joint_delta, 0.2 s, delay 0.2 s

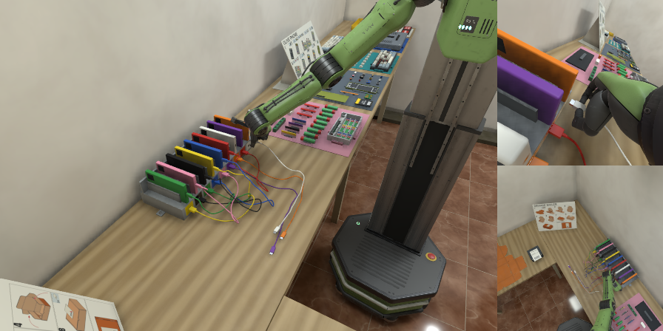R joints 23 34 36 -94 150, 316 -574 49, -2 -23 -97, -98 -19 6, 4, tips 19 33 106, 18 59 108, 7 45 62, -10 43 55. Torso joints 868. Base. Camera 1173 46 789, -62 -47 -63, -59 80 -2

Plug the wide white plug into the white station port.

R498500504496500496t501511494i502489494m500500500r500500500
